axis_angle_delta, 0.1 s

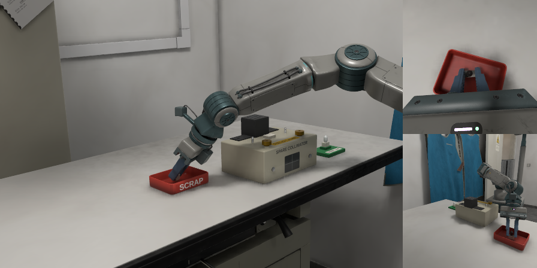R 760 261 32, 58 14 -80, 24 -97 0, 21. Camera -75 1117 431, 64 -73 -24, -76 -65 -4

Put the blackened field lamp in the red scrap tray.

position: 0.0 0.0 0.0; gripper: 3.6
